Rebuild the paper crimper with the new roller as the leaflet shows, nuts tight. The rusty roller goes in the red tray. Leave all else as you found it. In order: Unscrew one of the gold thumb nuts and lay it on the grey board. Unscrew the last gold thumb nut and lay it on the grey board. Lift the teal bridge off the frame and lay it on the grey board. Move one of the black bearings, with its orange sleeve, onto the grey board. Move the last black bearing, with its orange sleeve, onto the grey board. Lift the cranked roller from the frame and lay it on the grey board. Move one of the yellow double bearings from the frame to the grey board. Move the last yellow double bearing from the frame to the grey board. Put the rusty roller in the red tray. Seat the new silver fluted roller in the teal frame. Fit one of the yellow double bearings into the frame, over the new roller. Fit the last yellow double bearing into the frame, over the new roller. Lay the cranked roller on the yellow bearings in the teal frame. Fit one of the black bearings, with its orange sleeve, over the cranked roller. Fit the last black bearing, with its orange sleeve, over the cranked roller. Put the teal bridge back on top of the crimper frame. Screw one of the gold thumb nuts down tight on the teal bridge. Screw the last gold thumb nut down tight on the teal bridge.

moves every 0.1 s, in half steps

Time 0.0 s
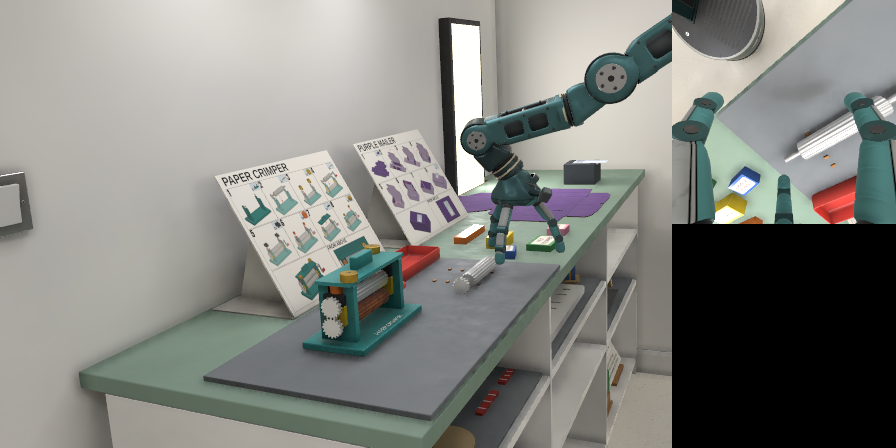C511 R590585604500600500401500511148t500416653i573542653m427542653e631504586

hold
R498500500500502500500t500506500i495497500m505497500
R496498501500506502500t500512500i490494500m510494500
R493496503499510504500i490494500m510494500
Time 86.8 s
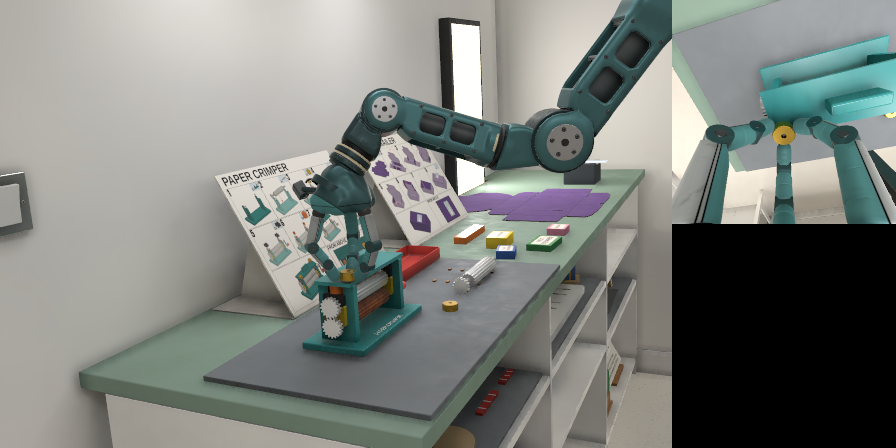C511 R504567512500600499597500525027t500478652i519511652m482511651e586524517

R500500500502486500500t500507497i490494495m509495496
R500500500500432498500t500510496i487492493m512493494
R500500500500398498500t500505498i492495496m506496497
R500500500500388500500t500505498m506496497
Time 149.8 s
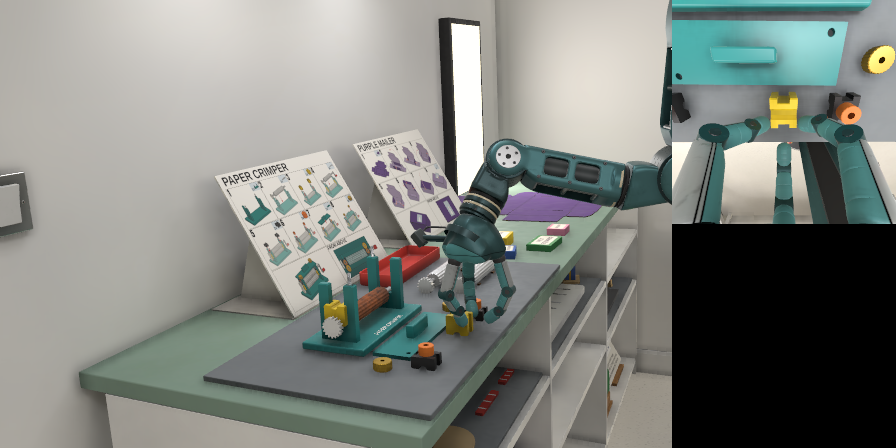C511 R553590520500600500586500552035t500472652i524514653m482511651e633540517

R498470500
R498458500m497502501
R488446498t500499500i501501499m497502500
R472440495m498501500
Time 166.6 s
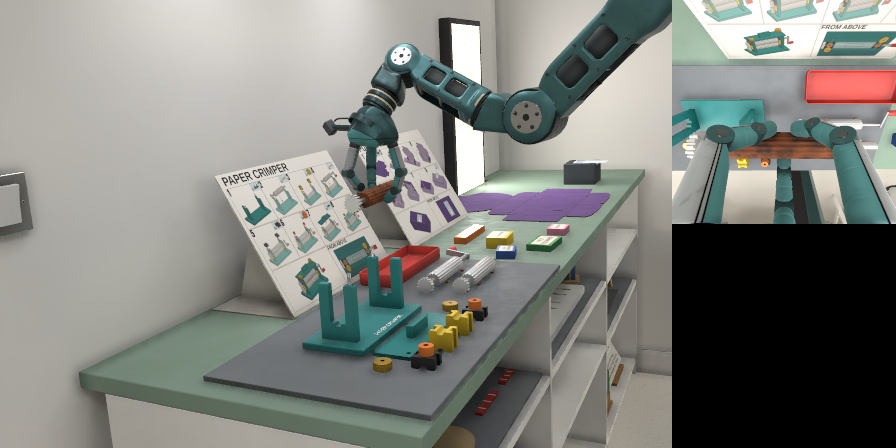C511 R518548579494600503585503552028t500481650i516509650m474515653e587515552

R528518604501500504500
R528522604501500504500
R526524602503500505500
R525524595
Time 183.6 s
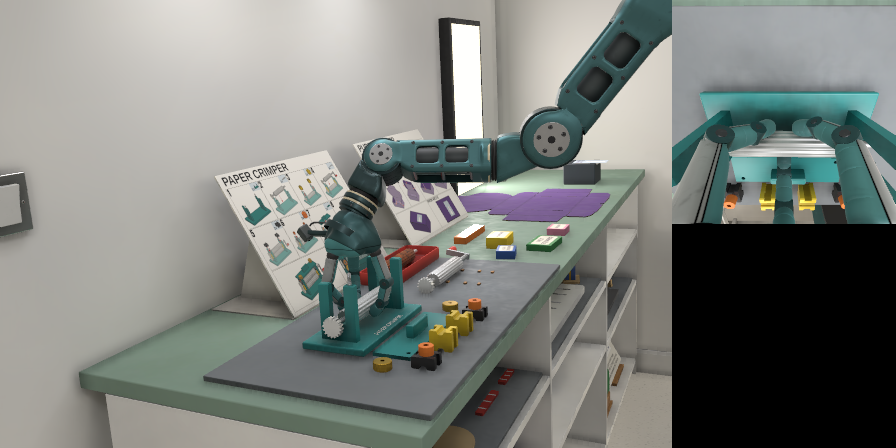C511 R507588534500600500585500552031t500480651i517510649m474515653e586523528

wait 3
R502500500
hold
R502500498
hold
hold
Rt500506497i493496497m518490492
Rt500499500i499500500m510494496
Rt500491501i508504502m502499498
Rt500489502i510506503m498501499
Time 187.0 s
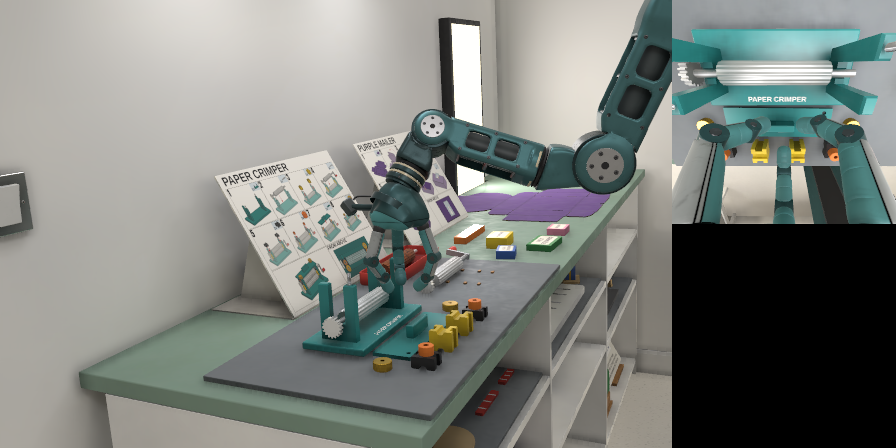C511 R528577528499600500585501552038t500472652i523513652m476514652e607535523

R591522474
R581522477t500499500
R570520479
R557518483
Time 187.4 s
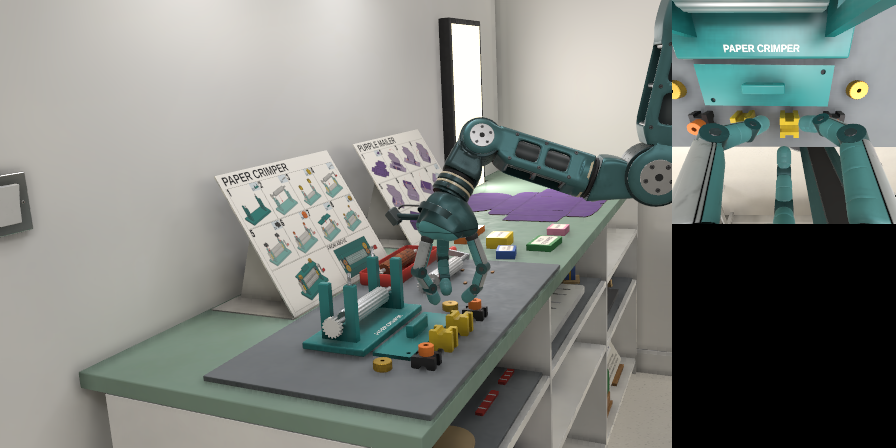C511 R544581523499600500585501552041t500471652i525514652m476514652e624539519

R547516485
R532510491
R523508494
hold
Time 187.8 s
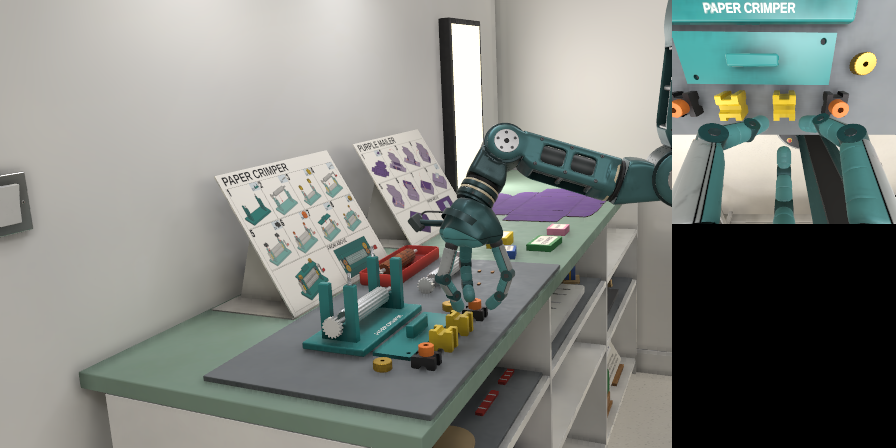C511 R553584521499600500585500552041t500471652i525514652m475514652e632540518

hold
hold
hold
hold
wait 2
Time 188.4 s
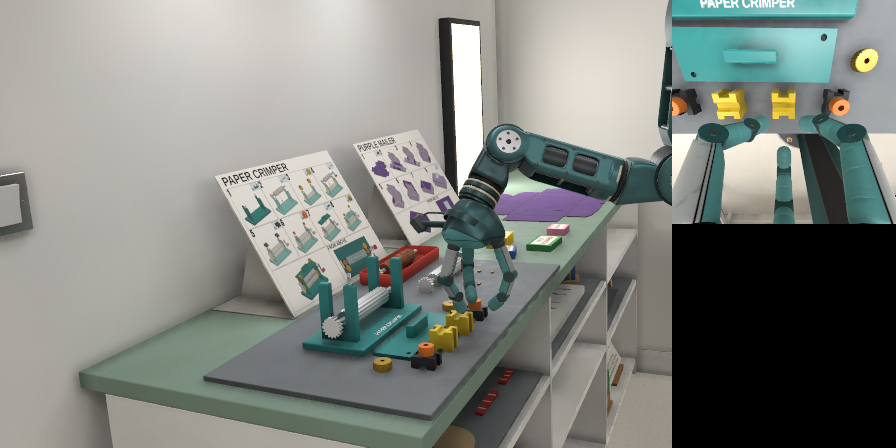C511 R553584520500600500585500552041t500471652i525514652m475514652e632540518

R500508500
R500514500
R500522500
R500524500
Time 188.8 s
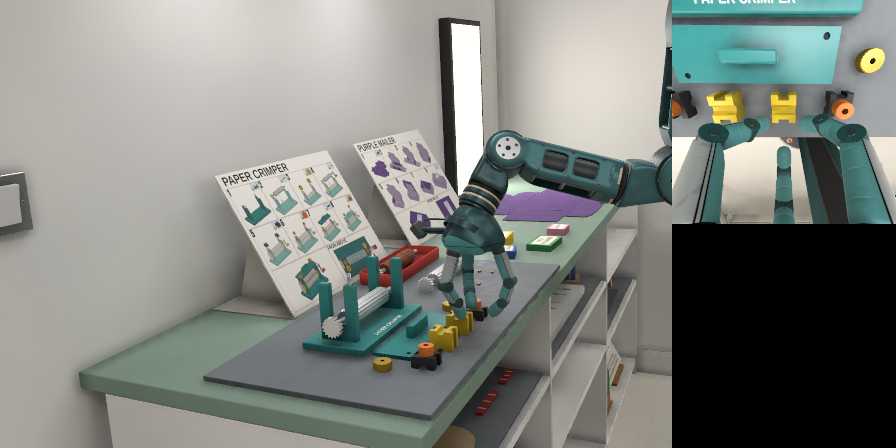C511 R553588520500600500585500552041t500471652i525514652m475514652e633540518

R500524500
R500518500
hold
hold
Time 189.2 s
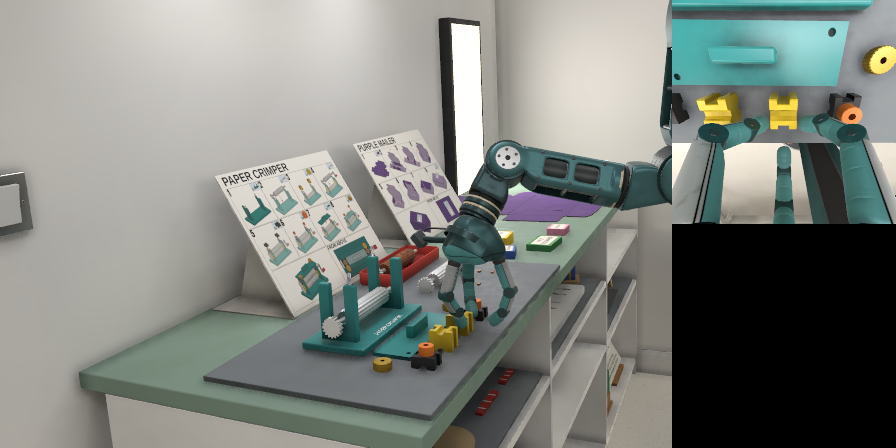C511 R553591520500600500585500552041t500471652i525514652m475514652e633540517

hold
Rt500505500i496498500m504498500
hold
Rt500505500m504498500
Rt500505500i496498500m504498500
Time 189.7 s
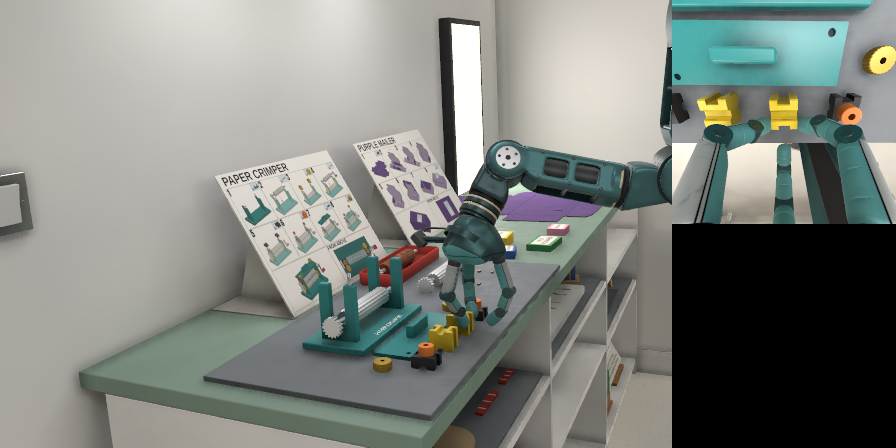C511 R553591520500600500585500552033t500475653i522513652m479512652e633540517

Rt500502499i498499499m502499499
Rt500504498i494496498m505497498
Rt500507496i490494495m508495495
Rt500508497i489494495m508495496
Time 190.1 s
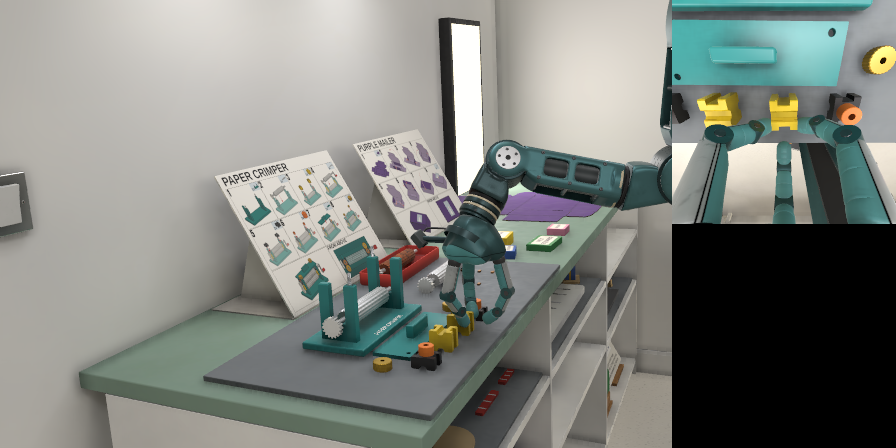C511 R553591520500600500585500552026t500477652i521512652m485508649e633540517

Rt500509497i489494495m507496497
Rm503498499
hold
hold
R500490500
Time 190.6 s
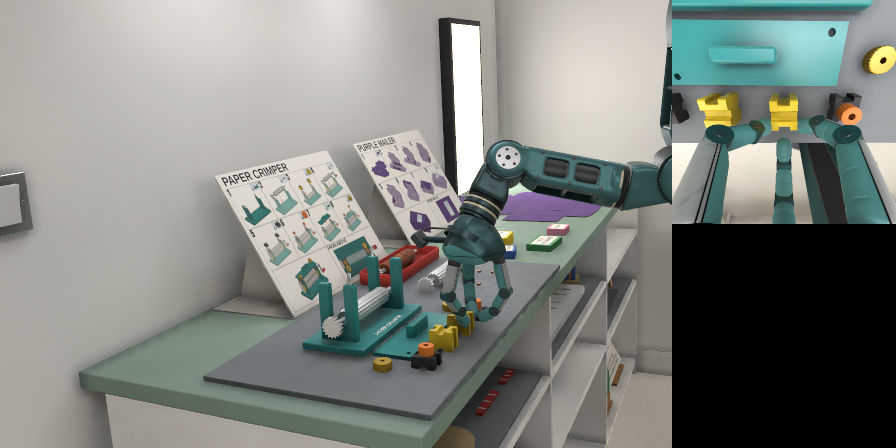C511 R553591520500600500585500552023t500477652i521512652m490506648e633540517

R500478502
R495464505
R490454509
R481442519
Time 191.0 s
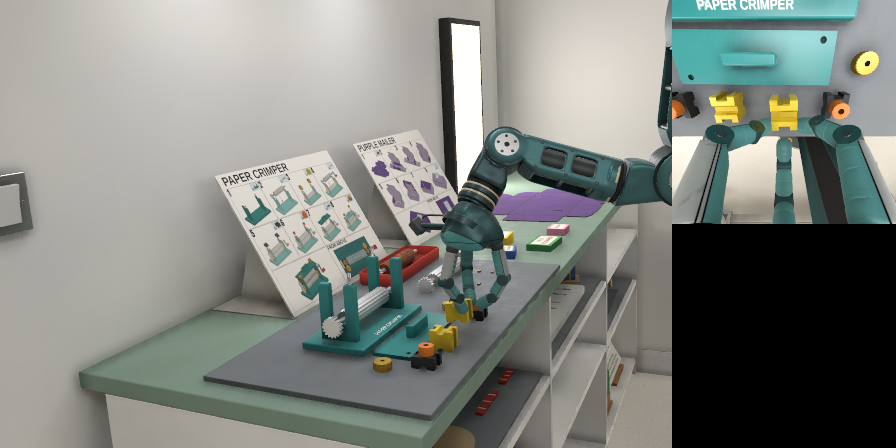C511 R553584521500600500585500552023t500477652i521512652m490506648e631540518

R469436531
R456434546
R446434556500500500500
R439438565502500502500
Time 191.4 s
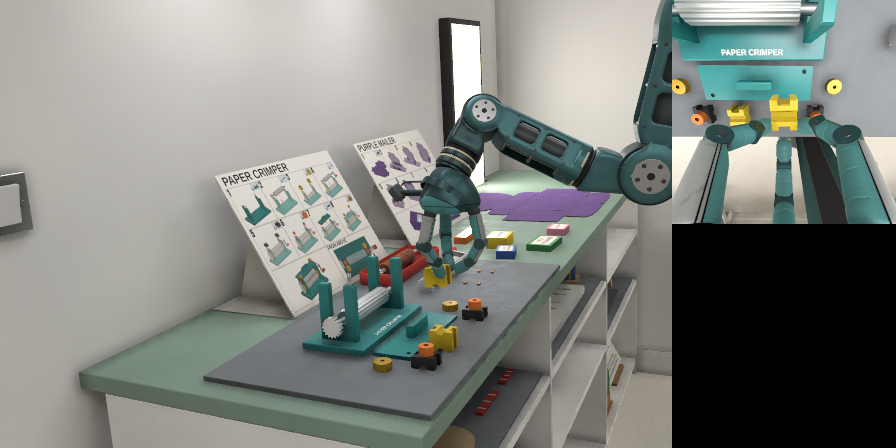C511 R544571530499600500585501552023t500477652i521512652m490506648e618538522

R436446567
R441454563502502502500
R448462556
R456474546502500502500
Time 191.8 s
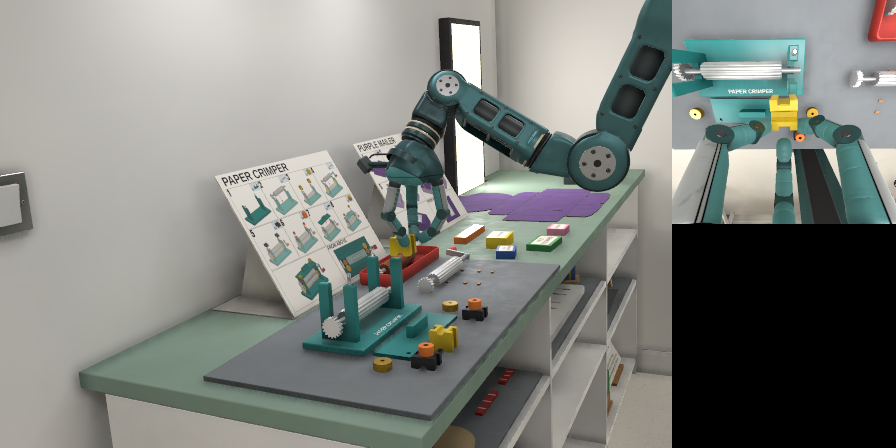C511 R533562542498600501586501551023t500477652i521512652m490506648e604533530

R464482537
R473492526
R483498519
hold
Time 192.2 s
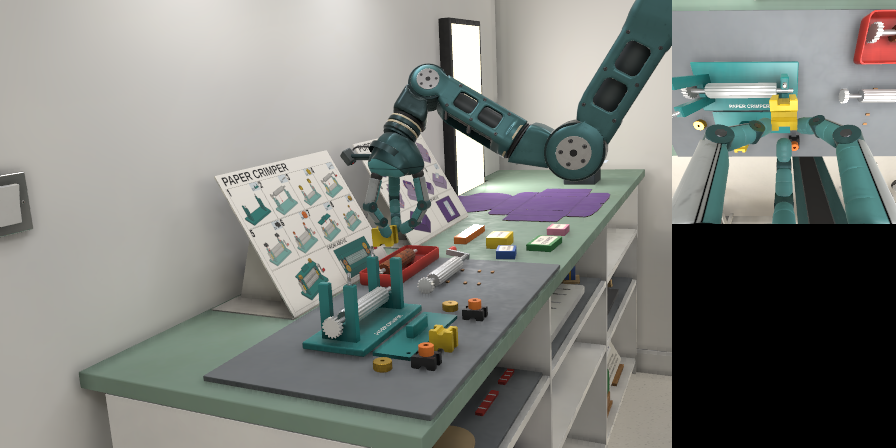C511 R526559549498600501586502552023t500477652i521512652m490506648e598529534

R497500504
hold
hold
R500500498
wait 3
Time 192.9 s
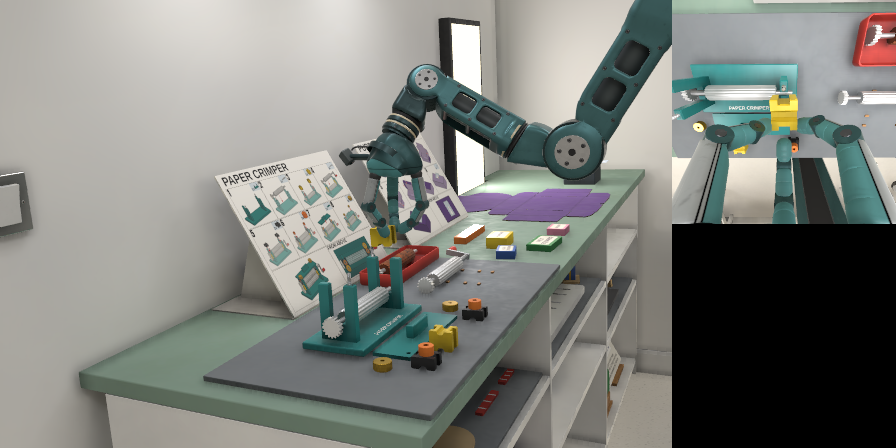C511 R526559549497600501586502551023t500477652i521512652m490506648e598529534

R500502500502502502500
R500504498501502504500
R500506498501502504500
R500508498501502504500
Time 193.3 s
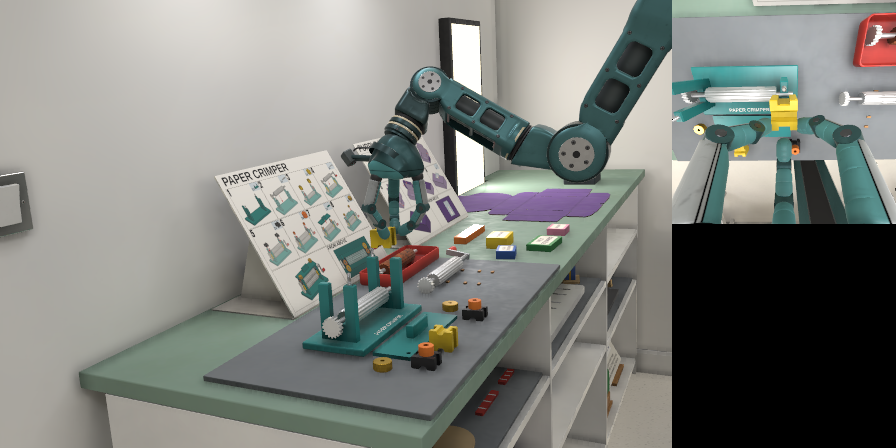C511 R526560549495600502586503550023t500477652i521512652m490506648e599530533

R498516500
R500520500502502502500
R500520500
R500514498
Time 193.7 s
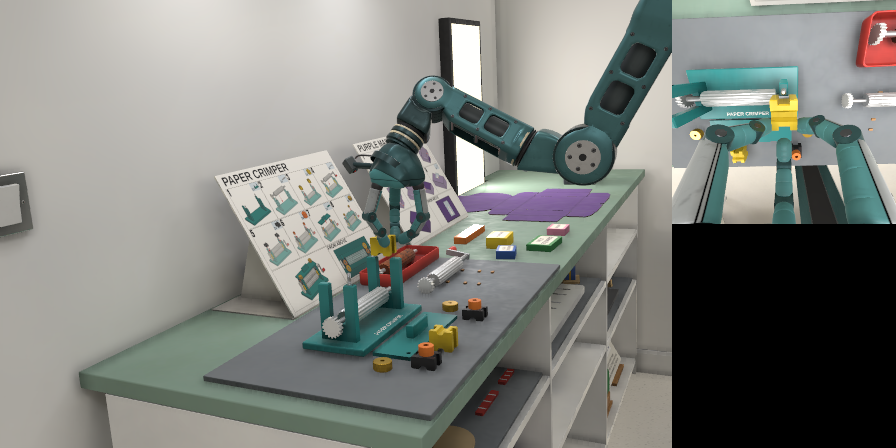C511 R526564549494600503587504549023t500477652i521512652m490506648e601531532

R500508498
hold
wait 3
R500502502
R500506502
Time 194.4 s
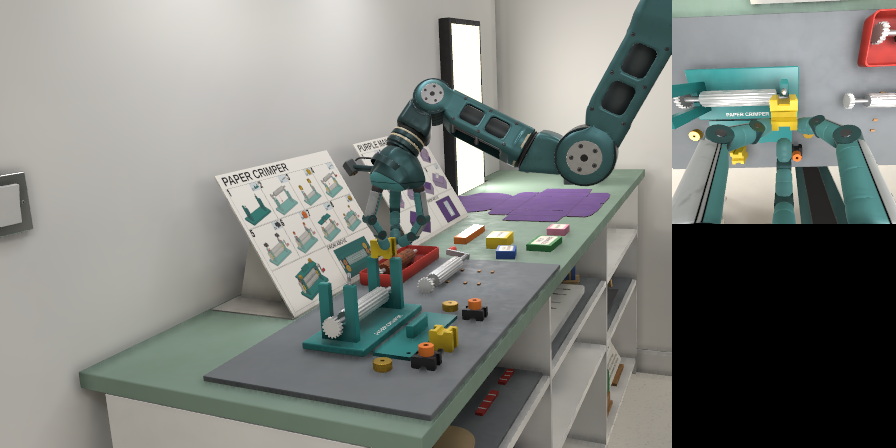C511 R526565549494600503587504549023t500477652i521512652m490506648e601531532

R500510502
R500514500
R500518500
R500522500
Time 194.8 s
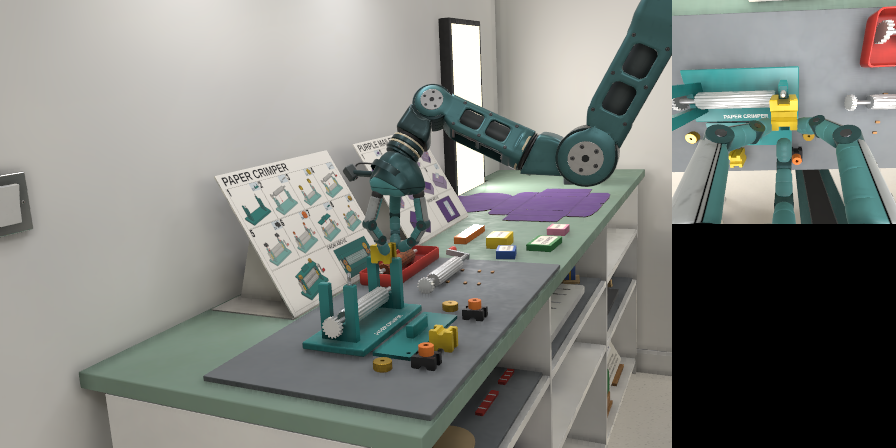C511 R525567549494600503587504549023t500477652i521512652m490506648e602532532

R502530500
R502536500
R500538500
R500536500
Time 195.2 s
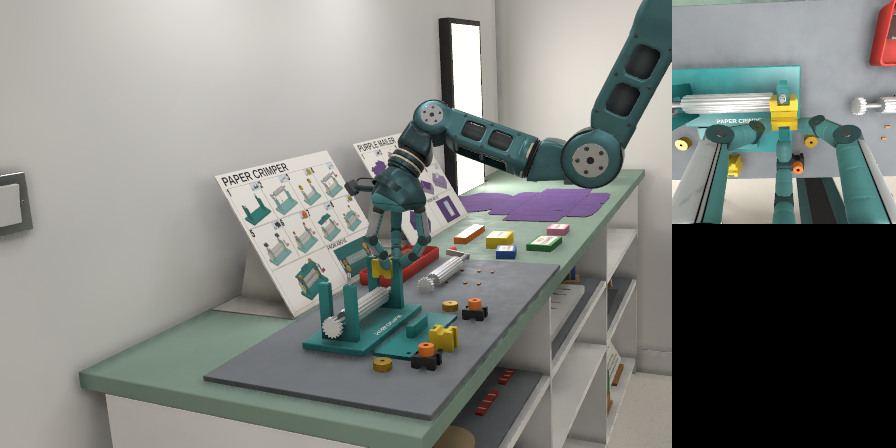C511 R526574549494600503587504549023t500477652i521512652m490506648e604533531

R500532500
R500526500
R500518500
R500512500
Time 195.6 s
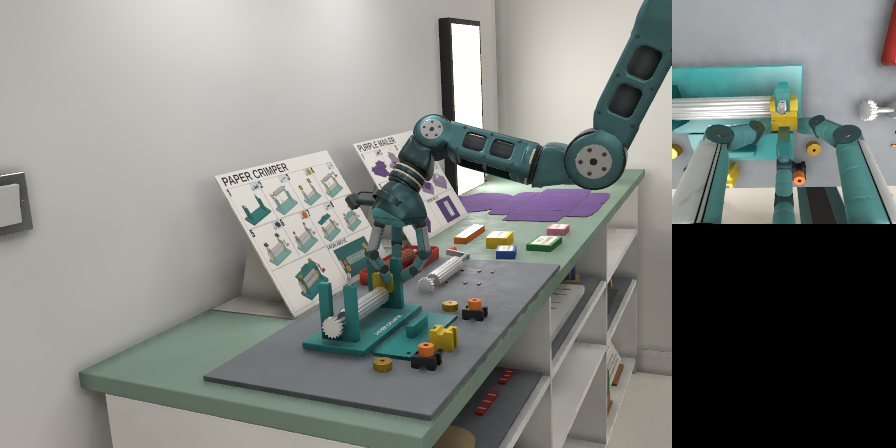C511 R526580549494600503587504549023t500477652i521512652m490506648e605533530

hold
hold
hold
R500500500500498500500t500504498i495497498
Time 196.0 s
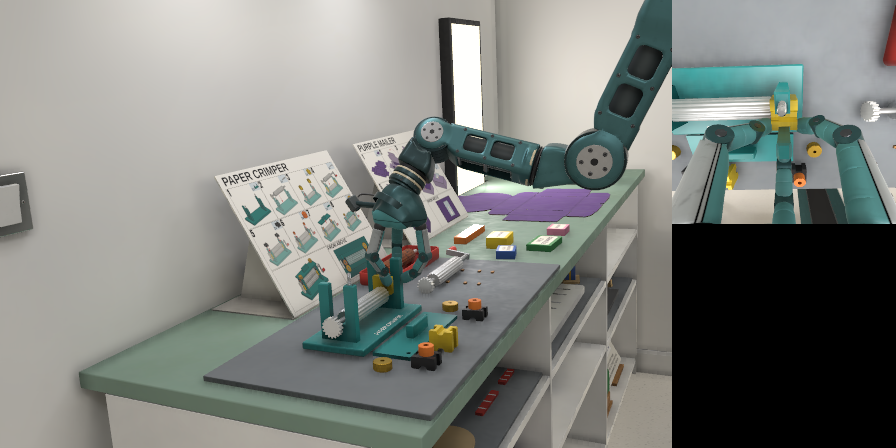C511 R526581549494600503587504549023t500477652i521512652m490506648e605533530

Rt500501500i499500500
Rt500499500i501500500m499501500
Rt500498500i501501500m498501500
Rt500498500i502501500m497502501
Rt500498500
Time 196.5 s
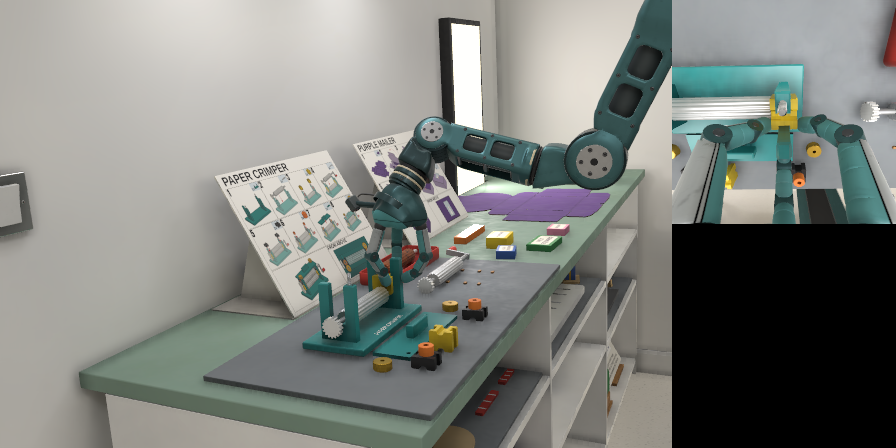C511 R526580549493600503586504550027t500474652i523513652m488507648e605533530

Rt500498500i502501500m498501500
R500490500i501500500m496502501
R500478500m493504502
R500464500m492505503
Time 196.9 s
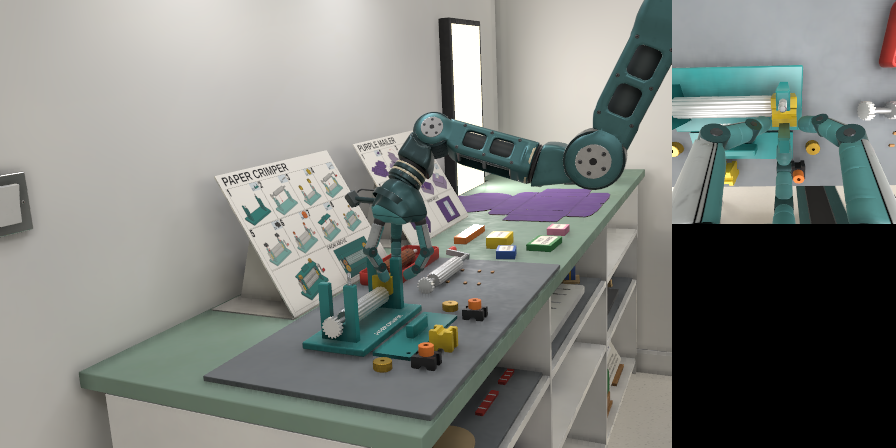C511 R526578549493600503586504550034t500473652i524514652m483510649e604533531

R500456500m493504503
R500452500m495503502
R500452500t500499500i501500500m496502501
R503462492m497502501
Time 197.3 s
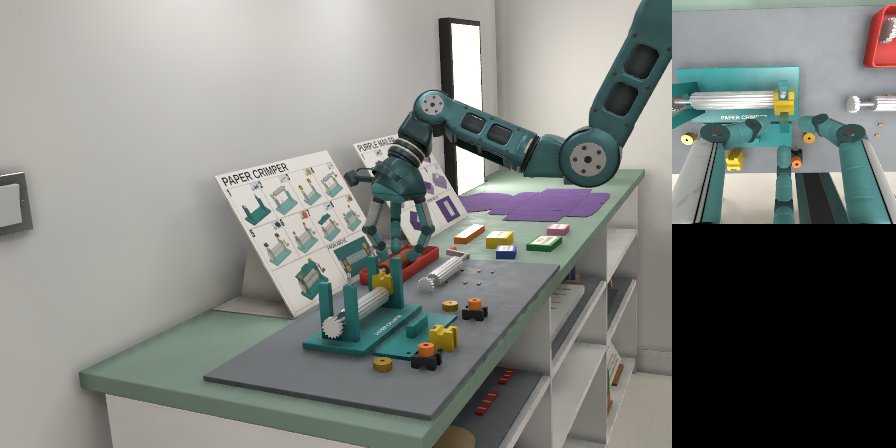C511 R526568549493600503586504550039t500472652i524514652m477514652e603532531

R507472485t500499500
R513488470498500498500
R518500454
R524512441499498496500
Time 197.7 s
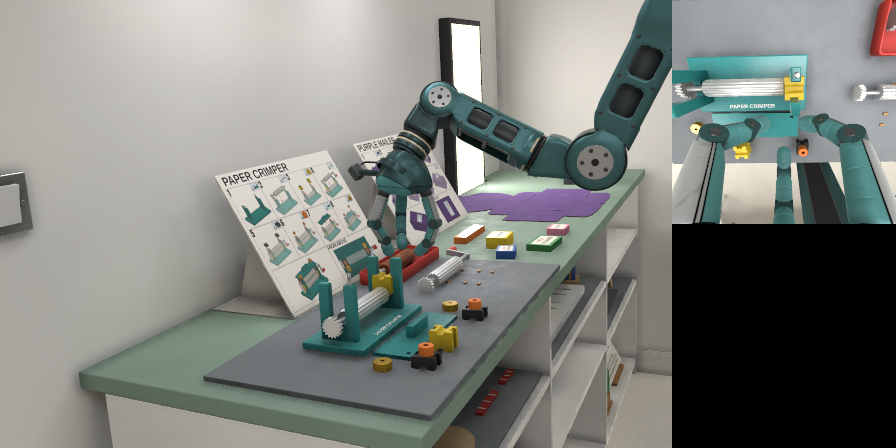C511 R529566542494600502586504550041t500472652i525514652m475514652e604533529

R529520432499498496500
R533530420
R537538413498500498500
R537544411497500495500
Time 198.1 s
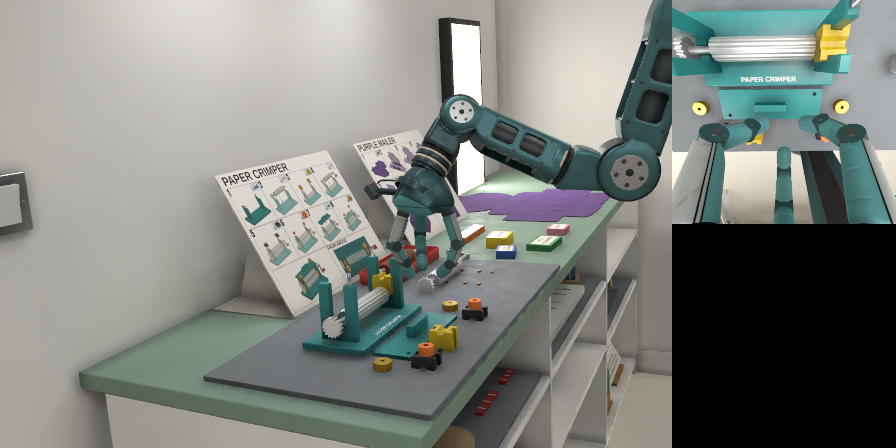C511 R536573525497600502586502551041t500472652i525514652m475514652e613537522

R536544415497498495500
R533542424
R527536435498500498500
R521530447498500498500
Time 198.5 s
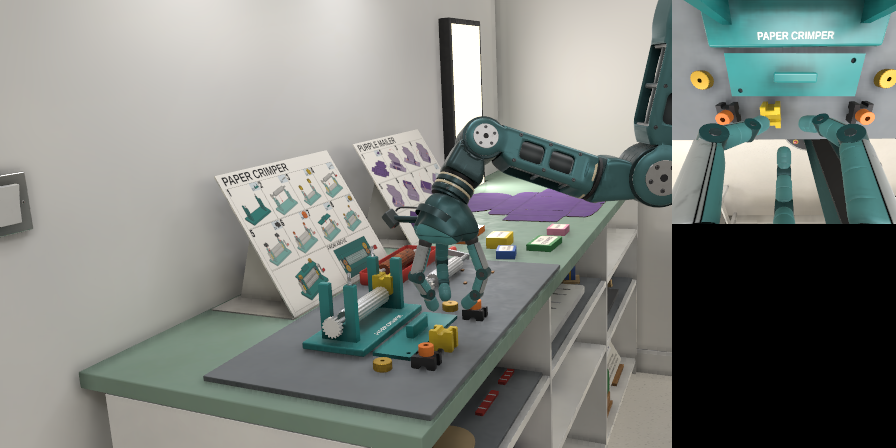C511 R542580512499600501586500551041t500472652i525514652m475514652e621539518

R517526456
R515520470
R509512479
R504506488
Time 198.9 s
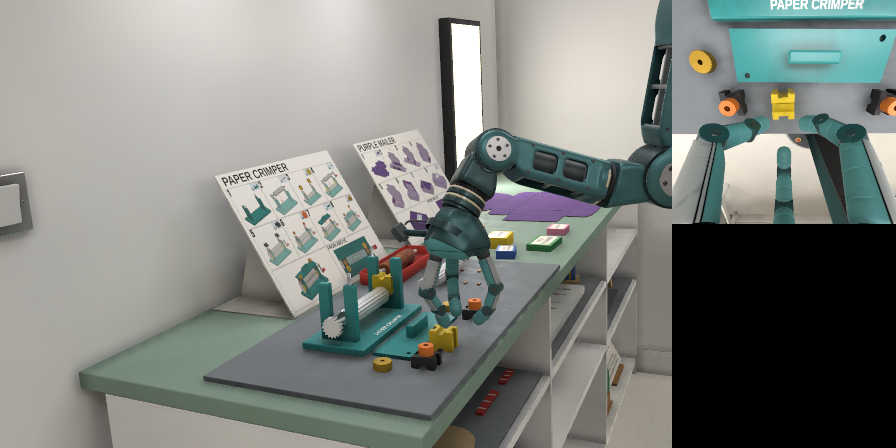C511 R545584504500600500586500551041t500472652i525514652m475514652e625539516

hold
hold
hold
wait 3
R500502502500498498500
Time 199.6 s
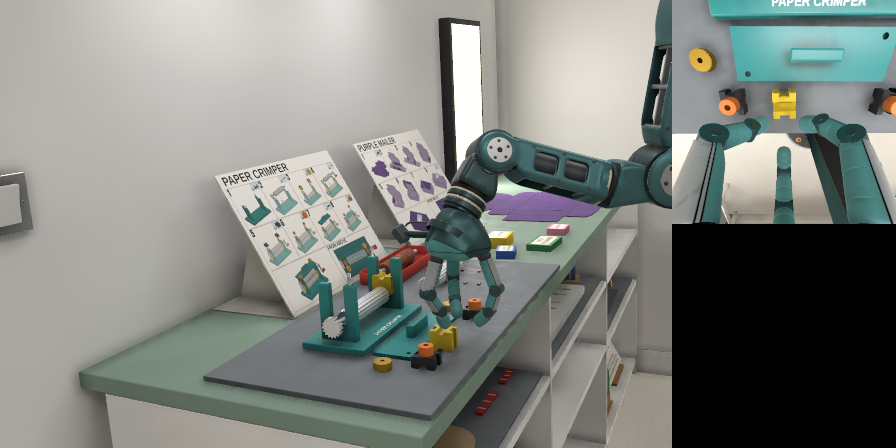C511 R545585504500600500586500552041t500472652i525514652m475514652e625539516

R500504502500496498500
R500510502500496500500
R500516502
R500520502500498500500
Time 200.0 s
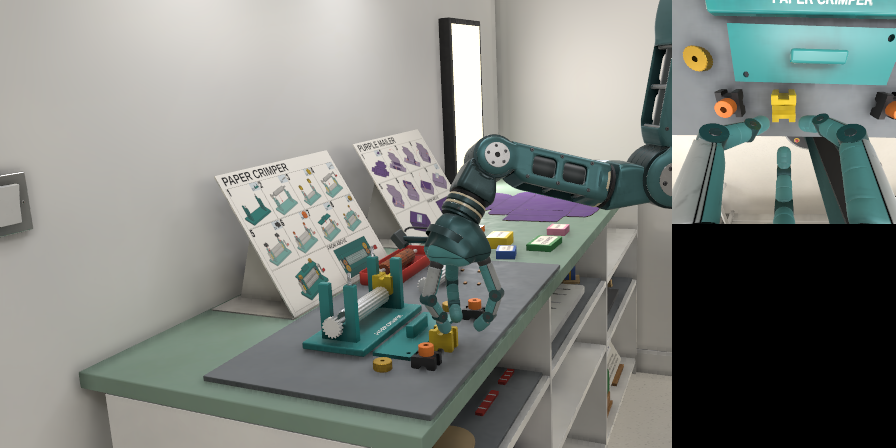C511 R545587505500600500585500553041t500472652i525514652m475514652e625539516

R500522502
R500520500
R500516500
hold
